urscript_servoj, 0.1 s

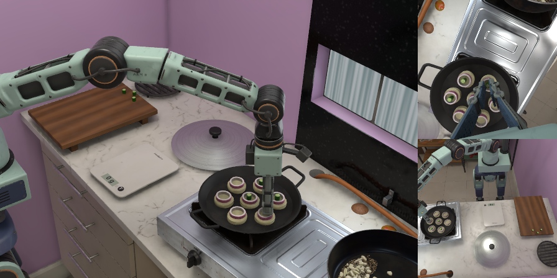R joints 40 61 -7 46 7 69 -3, 540 -470 162, 5 -4 -100, -68 -73 -1, 12. Torso joints 445. Base. Camera -231 -1235 1101, 50 65 -57, 80 -60 2
servoj([0.7037, 1.0708, -0.1147, 0.8037, 0.1154, 1.2104, -0.0439])
rq_move(232)
set_torso([0.445])
set_base([0.000, 0.000, 0.0000])

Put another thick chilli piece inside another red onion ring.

servoj([0.7029, 1.0621, -0.1141, 0.8277, 0.1162, 1.1859, -0.0459])
rq_move(219)
